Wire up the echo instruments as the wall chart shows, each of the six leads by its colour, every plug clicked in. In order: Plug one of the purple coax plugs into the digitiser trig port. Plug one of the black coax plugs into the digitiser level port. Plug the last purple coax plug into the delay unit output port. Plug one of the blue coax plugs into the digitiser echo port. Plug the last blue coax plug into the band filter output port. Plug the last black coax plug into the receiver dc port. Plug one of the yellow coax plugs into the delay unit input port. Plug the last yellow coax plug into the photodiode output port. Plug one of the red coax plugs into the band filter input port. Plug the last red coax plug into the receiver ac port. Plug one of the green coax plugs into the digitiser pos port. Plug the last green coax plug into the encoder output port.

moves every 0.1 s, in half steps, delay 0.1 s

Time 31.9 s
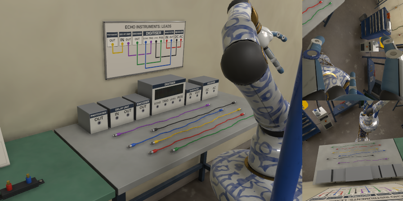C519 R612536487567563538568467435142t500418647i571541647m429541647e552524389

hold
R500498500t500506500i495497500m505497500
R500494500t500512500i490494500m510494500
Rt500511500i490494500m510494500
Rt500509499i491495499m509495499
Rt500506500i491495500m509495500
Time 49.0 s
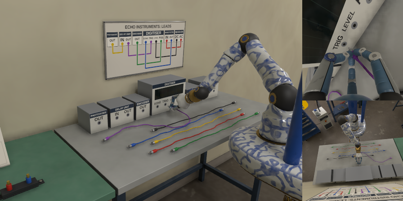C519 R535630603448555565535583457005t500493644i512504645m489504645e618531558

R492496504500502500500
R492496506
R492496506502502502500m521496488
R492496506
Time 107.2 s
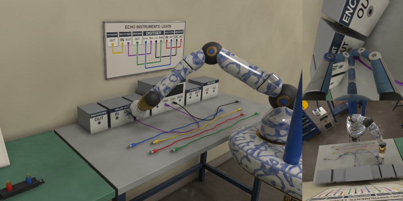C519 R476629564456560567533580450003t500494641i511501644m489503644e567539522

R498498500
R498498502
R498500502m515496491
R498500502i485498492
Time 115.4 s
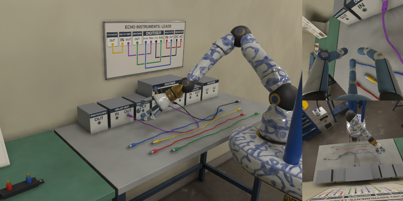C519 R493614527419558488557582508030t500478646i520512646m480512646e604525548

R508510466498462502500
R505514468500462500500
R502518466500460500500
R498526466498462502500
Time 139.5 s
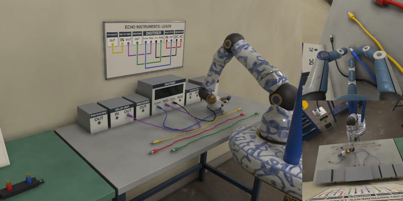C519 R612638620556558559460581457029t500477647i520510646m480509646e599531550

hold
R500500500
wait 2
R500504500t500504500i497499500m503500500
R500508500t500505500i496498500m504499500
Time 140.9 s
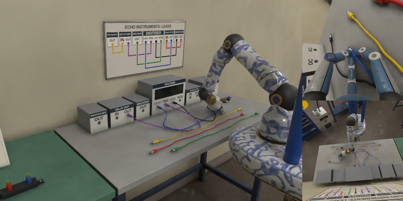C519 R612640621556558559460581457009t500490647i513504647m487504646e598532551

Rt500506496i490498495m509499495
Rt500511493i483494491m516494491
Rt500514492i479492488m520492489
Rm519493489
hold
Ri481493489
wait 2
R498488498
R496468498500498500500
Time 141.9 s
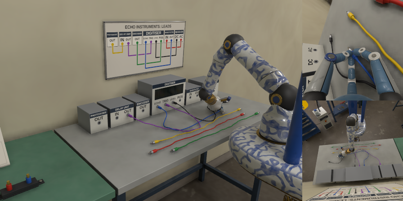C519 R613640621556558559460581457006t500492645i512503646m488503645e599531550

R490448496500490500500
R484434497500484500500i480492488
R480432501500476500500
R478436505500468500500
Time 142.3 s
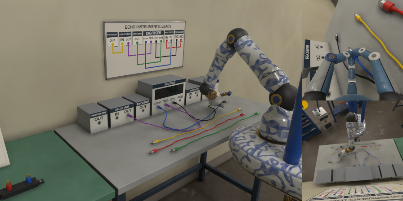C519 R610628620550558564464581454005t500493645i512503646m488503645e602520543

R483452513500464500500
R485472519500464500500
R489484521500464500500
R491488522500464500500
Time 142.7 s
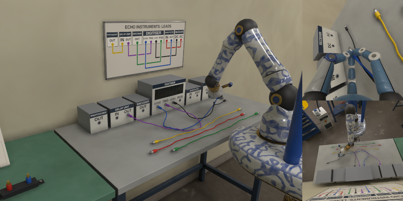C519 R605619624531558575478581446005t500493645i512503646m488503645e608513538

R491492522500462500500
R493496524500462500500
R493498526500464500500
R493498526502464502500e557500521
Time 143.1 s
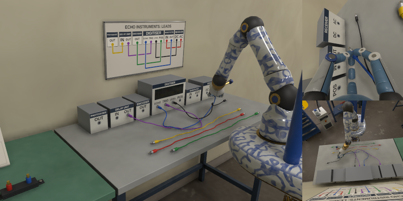C519 R602618629510558581494581442005t500493645i512504646m488503645e615512540

R493500526502462502500t500510495m520493489e573504527
R493502528500462502500e581510530
R491504528500462502500e586516532
R491506530500462502500e590524532
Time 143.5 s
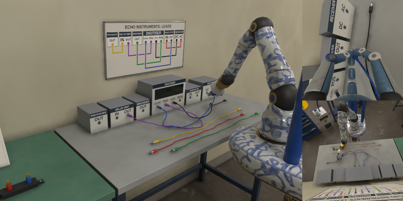C519 R600618635487558580510581443005t500494645i512504646m488504646e630514546

R491508532500462502500e596536534
R489512533500462502500e600546533
R487516533500464502500e600560535
R486522535500466502500e596574536
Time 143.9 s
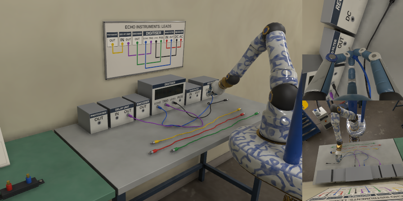C519 R596620641466559574526581447005t500494645i511504646m488504646e649523553

R486530535502470504500t500509495i480492487m521493487
R483536533502476504500
R485532527500482502500
R489526521500488502500
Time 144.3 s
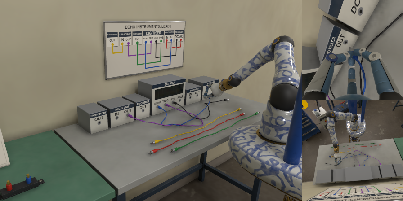C519 R592627648451558565535581454005t500494645i511504646m488504646e661538559

R494514510
hold
hold
hold
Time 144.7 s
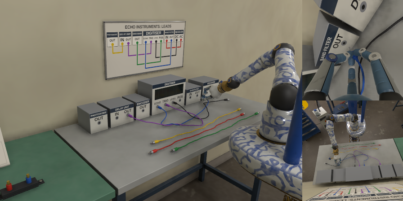C519 R591629650449558564536582455005t500494645i511504646m488504646e663542561

R500500500500498500500
R500500500
hold
hold
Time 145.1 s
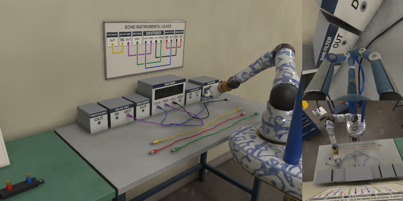C519 R591629650448557563536582456005t500494645i511504646m488504646e664543561

R498498502502500502500
R496498506504498504500t500508495m522494486
R494496506504494504500
R492496506504494504500
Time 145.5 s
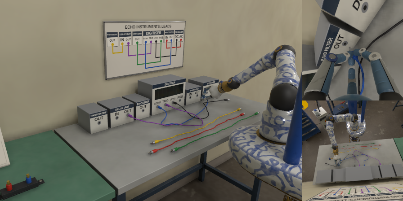C519 R590629651446555563536583458005t500494645i511504646m488504646e666545561

R494496508506494504500
R494496508504496504500
R494498508502498504500
R492500508502498502500
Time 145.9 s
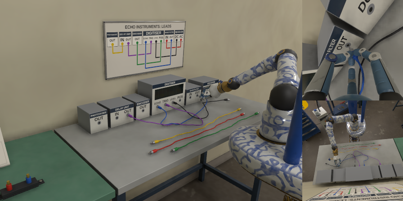C519 R589628653443552563535586461005t500494644i511504646m488504646e668550561

R492500508
R494498506
R494498504
R494500506
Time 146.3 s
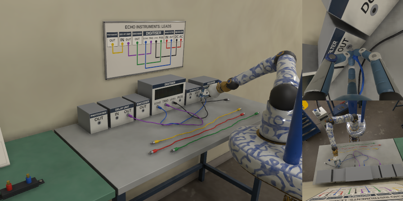C519 R587628654442551563535586462005t500494644i511504646m488504646e668551562

R496500506
R496498504
R496500504t500507496i480492488m522494487
R496500504
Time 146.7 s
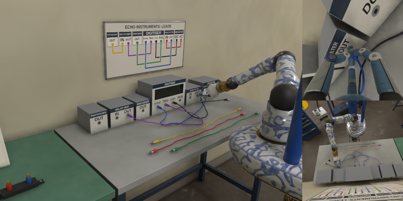C519 R587628655442551563535586462004t500494644i511504646m488504645e667552563

hold
hold
hold
hold
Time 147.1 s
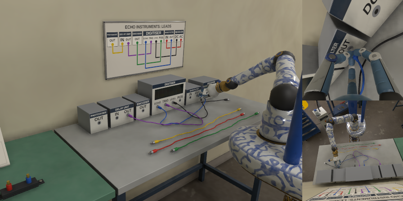C519 R587628655442551563535586462004t500494644i511504646m488504645e667552563

R494500504
R492500508
R490500510
R489500513
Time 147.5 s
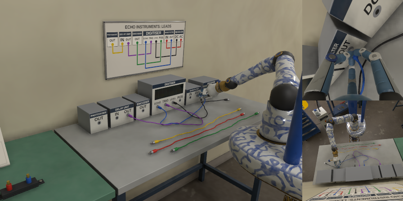C519 R586628656442552563535586462004t500494644i511505646m488504645e666552563

R487502517t500506498
R485502517
Rm523494487
R490502510t500509494i481491489m519491489
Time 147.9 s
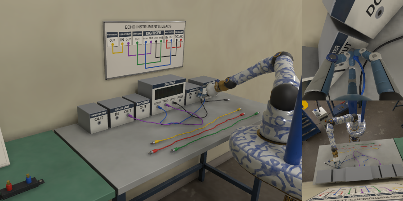C519 R585628657442552563535586462004t500496644i511505646m488505645e665553564

R494504506
R498504500
R502504494
R504504494
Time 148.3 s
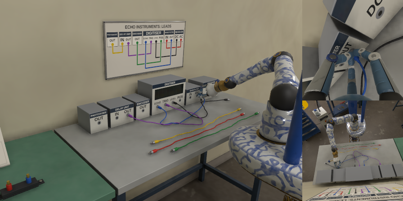C519 R585628657442551564535586462001t500497643i511502645m489502645e665552564

R504504494t500507496
hold
R502502496
hold
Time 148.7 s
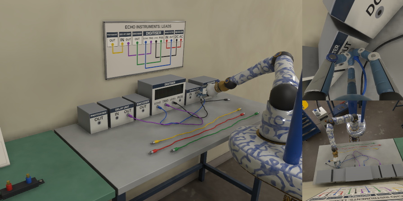C519 R585628657442551564534586462001t500496643i511502645m489501645e666552564

hold
hold
hold
R500498500500500500500
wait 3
Rm517494490
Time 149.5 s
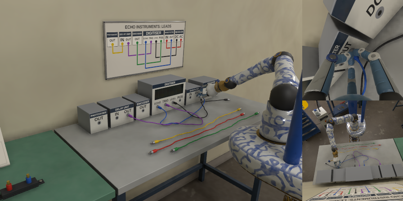C519 R585627657442551564534586462001t500497643i510502645m489502645e666552564

Rt500505497i485495491m515495491
Rt500497500i493500496m507500496
Rt500489503i502505501m498505501
Rt500487503i504506501m496506501
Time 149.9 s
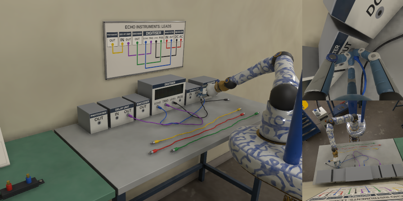C519 R585627657442551564534586462002t500495643i510502645m489502645e666552564

Ri504507502m496507502
Ri504506502m497507502
R500502500i502503501
Ri501500500m498504501
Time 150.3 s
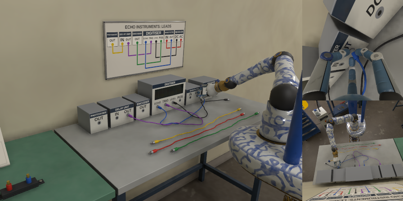C519 R585628657442551564534586462019t500483646i515509647m485509647e666552564

R508496492t500494501i505502500m495503500
R517490479m496502499
R527474469500506500500t500495500m497500499
R530456463500514500500
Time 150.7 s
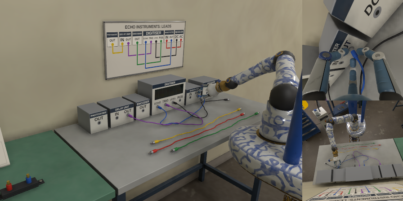C519 R588626654443551564534586462028t500478647i519511647m481512647e668547561

R529450467498524500500
R529452477498532498500
R530462489498536498500
R530476501498538498500
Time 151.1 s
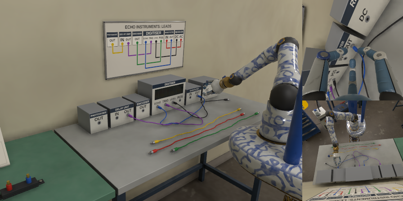C519 R595616648456552574526586456030t500477646i520512647m480511646e659528554

R528486509500540498500
R527490511500540498500
R525492513498540498500
R525496515498540498500
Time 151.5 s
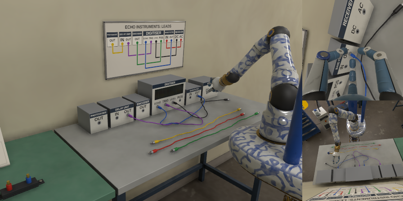C519 R602614649479552582513585449030t500477646i520512647m480511646e643520551

R523498517498540498500
R523500519498540498500
R525502519498540498500
R525504519498540500500
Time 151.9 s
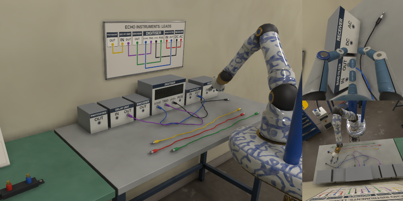C519 R608614653503554584498584446030t500477646i520512647m480511646e630520552

R523504519498540500500
R521504519498538498500
R523508521498538498500
R525510521500540500500m499501500
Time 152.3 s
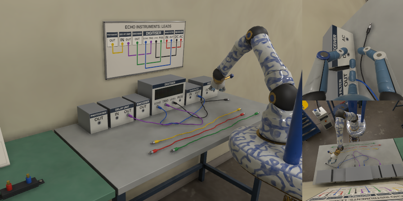C519 R615615657527555579483583447030t500477646i520512647m480511646e622525555

R525514521500540500500t500499500i501500499
R525518523498538500500
R525524523498538500500
R527532523500536500500
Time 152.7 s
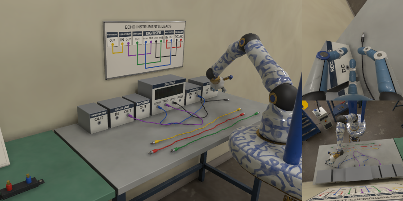C519 R621619662548557567468582454032t500476646i520512646m479512646e618536561

R525540521500530500500
R523548521500524500500
R517548517502516500500
R513538511502510500500
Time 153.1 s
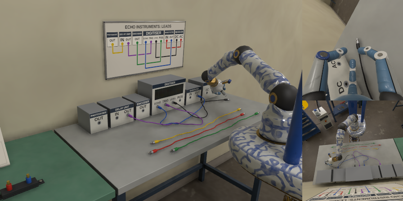C519 R627628666561557555458582461032t500476646i521512646m479512646e616552568

R508522506502506500500
hold
hold
hold
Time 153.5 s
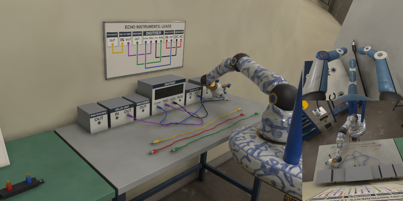C519 R629633667563557553457582463032t500476646i521512646m479512646e616556569

hold
R500500502t500499500i501501500m499500500
R502500506
R506500508
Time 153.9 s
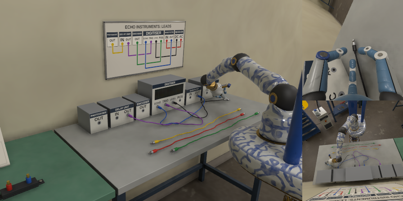C519 R629632668563557553457582464033t500475646i521512646m479512646e616557569

R508500508
R508500508
R506502508
R506502508
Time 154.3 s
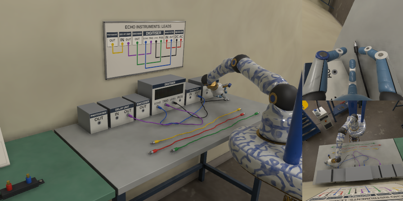C519 R630633669563557553457582464034t500475646i522513646m478512646e617558569

R506500508
R506500508
R506500508
R506500508
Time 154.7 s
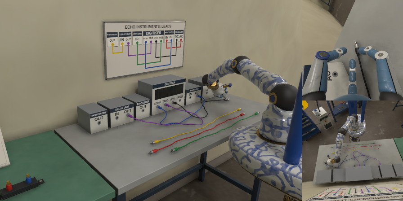C519 R632633671563557553456582464034t500475646i522513646m478512646e617560570

R508500508
R508502508
R506502510
R506502510
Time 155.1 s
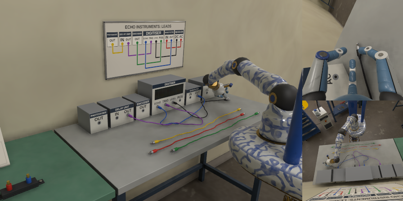C519 R634633673563557553456582464034t500475646i522513646m478512646e618562570

R506506506500500498500
R506508504
R504508504
R502508504
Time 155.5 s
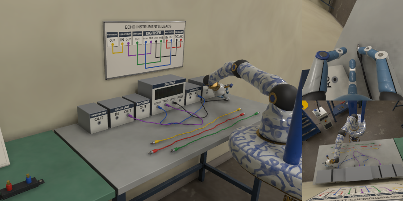C519 R635635674564556553457583463034t500475646i522513646m478512646e618565571

R502510502
R502510500
R502508500
R500508500
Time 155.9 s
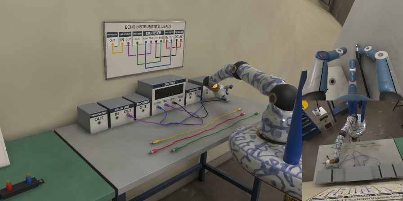C519 R635637674564556553457583463034t500475646i522513646m478512646e618567571

R498508500
R500508500
R500508500
R500508500m500501500
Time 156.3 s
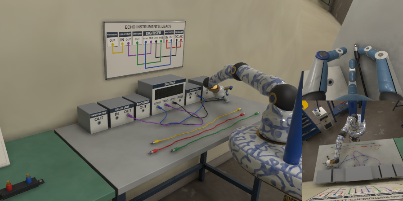C519 R635638674564556553457583464033t500475646i522512646m479511646e618569571

R500500500i500501501m500502501
Rm500503501
Ri500502501m500503501
Rm499503501
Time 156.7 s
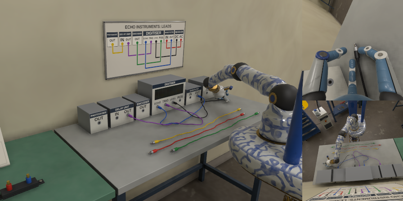C519 R635638674564556553457583464033t500475646i522512647m479511647e618568571

hold
Ri500502500
Rt500502500i498500500m502501500
R500504500t500505500i495498500m505499500
R500508500t500507500i494497500m506497500
R500510500t500505500m504499500
R502512500t500505500i495499500m504499500
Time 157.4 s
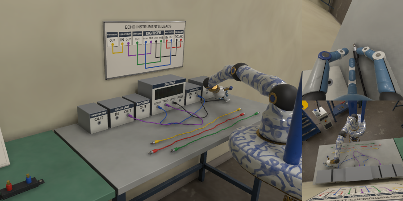C519 R635639674564556553457583464021t500481646i517508646m483507646e618569571

Rt500505500i495500500m505500500
Ri495500501
Rt500505500i500503501m500504501
Rt500505500i500504500
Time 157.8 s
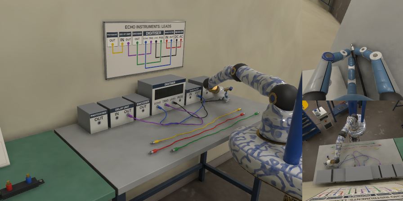C519 R635640674564556553457583464013t500487646i514504647m485504646e618570571

Rt500505500
Rt500505500
Rt500505500
Rt500504498i493499498m507500498
R500506500t500509494i486495493m514495493
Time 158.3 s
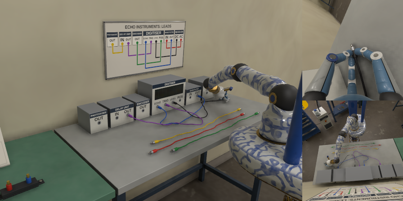C519 R635640674563556553457583464010t500492647i514506646m485505646e618570571

Rt500513491i480491489m520492489
Rm518493490
Ri482493490
hold
